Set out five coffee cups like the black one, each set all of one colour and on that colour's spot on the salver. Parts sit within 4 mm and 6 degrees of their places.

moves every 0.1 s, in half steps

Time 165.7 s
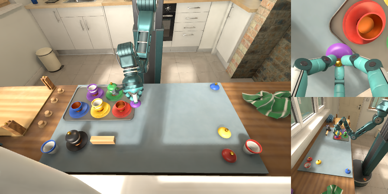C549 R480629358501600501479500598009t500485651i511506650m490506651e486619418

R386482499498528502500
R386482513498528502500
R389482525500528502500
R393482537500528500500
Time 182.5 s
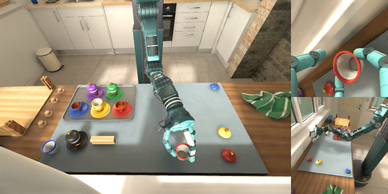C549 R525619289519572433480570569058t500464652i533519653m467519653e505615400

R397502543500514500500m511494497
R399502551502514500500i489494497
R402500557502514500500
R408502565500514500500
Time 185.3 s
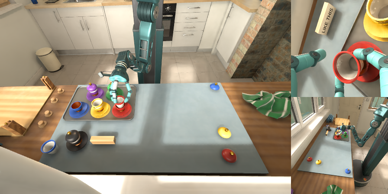C549 R458630359488572432513569571058t500464652i532519652m467519652e492645452

R500528502
R500518500
R500510500t500496500i489494496m511493496
Rt500491500i494497497m506497497
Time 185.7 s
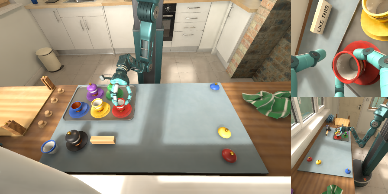C549 R458634359488572432513569571058t500463652i532519652m467519652e493646455

R500500500t500491500i496498497m504498497
Ri497498498m503498498
Ri498499499m502499499
Ri499500500m501499500
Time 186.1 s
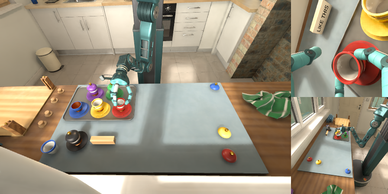C549 R458635359488572432513569571065t500455652i533519651m466519651e493646455

Ri501500500m499500500
Ri501501500m499501500
Ri502501501m498501500
Ri503502501m497501500
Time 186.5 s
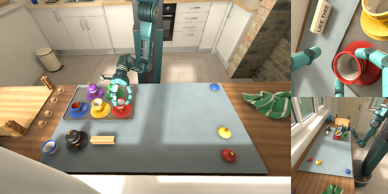C549 R458634359488572432513569571068t500454652i535520651m465520651e493646455

Ri504502501m496502501
Ri504502501m496502501
hold
hold
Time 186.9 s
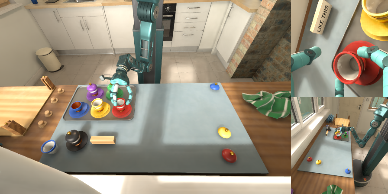C549 R458634359488572432513569571074t500454652i539523653m461523652e493646455

R500478500
R502454496
R507440478500496500500
R515442456500492500500t500502500i497499500m502499500
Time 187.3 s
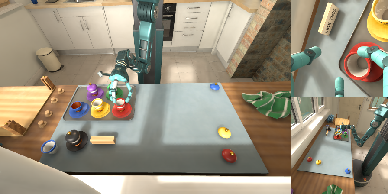C549 R458627358489572432512569571075t500454652i539523653m461523652e490645449

R524456425500490500500t500503500i496498499m504498500
R533472405500488500500t500506499i492495498m508495498
R541490397502486500500t500504500i497498500m503498500
R545498397502486500500t500502500i498499500m502499500
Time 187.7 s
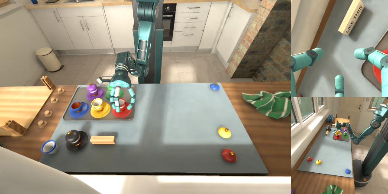C549 R465621340494573432506568573063t500459652i534519651m466519651e486639434

R551504399500486500500t500505500i494497500m506497500
R555506400500486500500t500503501i496498501m503498501
R561508404500486500500t500504501m503498501
R567508406500486500500t500504501i497498501m503498501
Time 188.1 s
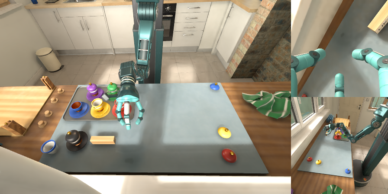C549 R478622317502574433498567574055t500463653i530518653m469518653e488633421

R574510412500486500500t500505500i496497500m504497500
R578510416500488500500t500506500i495497500m505497500
R584510424502488500500t500506500i495497500m505497500
R588508430502486500500t500506500i495497500m505497500
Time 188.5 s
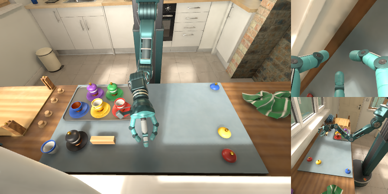C549 R495624301508575434491566574042t500470653i525514653m475515653e494626410

R594508437500486500500t500503500i498499500m502499500
R599508445500486500500t500505498i494497498m506497498
R603510455502486500500t500503500i499499500m502499500
R607508461502486500500t500504498i495497498m505497498
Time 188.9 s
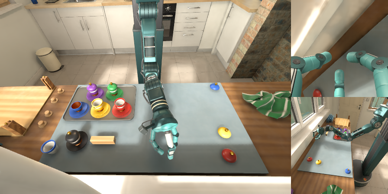C549 R516625290515576437483565574033t500475652i521512652m479512652e501618402

R609508471500486500500t500506498i492495497m508496497
R611506479500484500500t500499500i501500500m499501500
R612508489502484500500
R614508493502486500500m495503502
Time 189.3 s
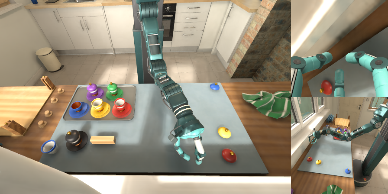C549 R536627287520577439476564573029t500476652i519511651m481511651e511611398

R614508501502486502500t500499501
R614506507500484500500
R612508513500484500500
R611510517500486500500
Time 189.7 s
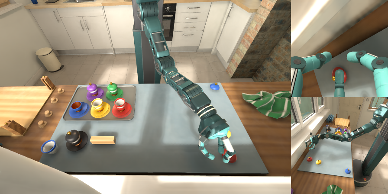C549 R563629289527577442467564570033t500475652i521512652m478512652e521606396

R605514521502486500500
R597516521502486500500
R575520518500488500500
R550522515500492500500
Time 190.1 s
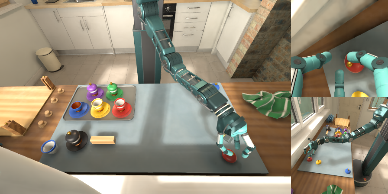C549 R581632293531578445461563567033t500475652i521512652m478512652e530602397

R524516509
hold
hold
hold
R498512500
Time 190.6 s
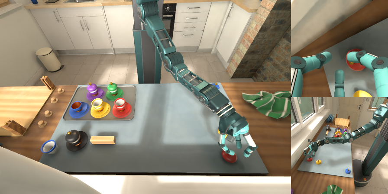C549 R583634294532578446461563567033t500475652i521512652m478512652e531601397

R500522500
R500532498
R500534498
R500532500
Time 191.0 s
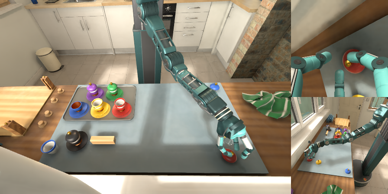C549 R583639294532578446461563567033t500475652i521512652m478512652e531600397

R500526500t500502500i499499500m502499500
R500516500t500503499i498499499m503498499
R498510500t500506498i493496498m507496498
Rt500501500i501500500m500500501
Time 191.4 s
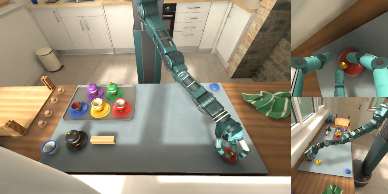C549 R583643294532578446461563567028t500478652i519511651m481511651e531599396

Rt500502499i497499499m503498499
Rt500498501i502501501m498501501
Rt500503501i498499502m503498501
hold
Ri497498501
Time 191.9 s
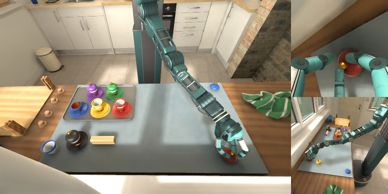C549 R583644294532578446461563567023t500480652i518510653m483510653e531599396

Rt500502499i496498498m503498498
Rt500506497i492495496m508495496
R500502500t500505500i495497500m504498500
Rt500501500i498499500m502499500
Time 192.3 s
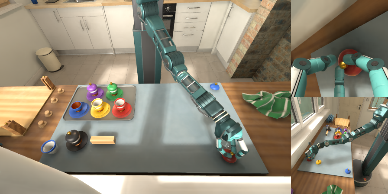C549 R583644294532578446461563567014t500486651i514508652m487507651e531599396

R500502500t500502499i494497497m506497497
Rt500505497i491495494m510494494
Rt500505497
Rm509495495
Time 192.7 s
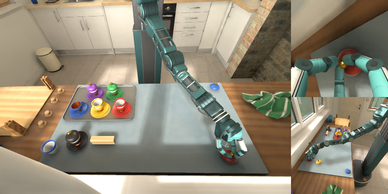C549 R583644294532578446461563567010t500490649i513508651m488507651e531599396

hold
hold
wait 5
R498480502
R490460502
